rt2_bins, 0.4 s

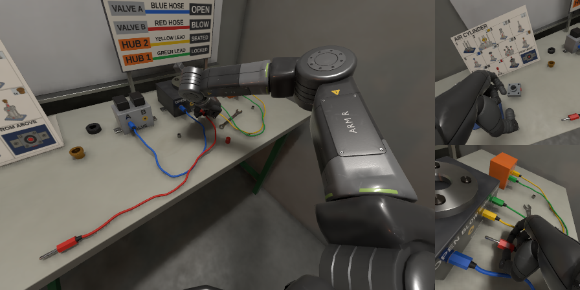R 645 -337 29, 30 7 -95, 12 -99 -4, 3, tips 17 34 106, 18 59 108, 6 45 62, -10 43 56, -22 42 51. L 407 301 238, 5 -31 -95, -99 -17 0, 17, tips 17 -25 106, 17 -70 108, 7 -43 74, -10 -40 66, -22 -39 60. Base. Head -33 36. Camera 159 -47 431, 56 -44 -70, -54 -84 10

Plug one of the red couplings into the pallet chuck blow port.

0 140 129 128 127 131 126 255 128 126 129 128 130 129 128 128 128 128 128 128 128 128 128 128 128 128 128 128 128 209 128 128 128 128 128 128 128 128 128 128 128 128 128 128 128 128 128 128 128 128
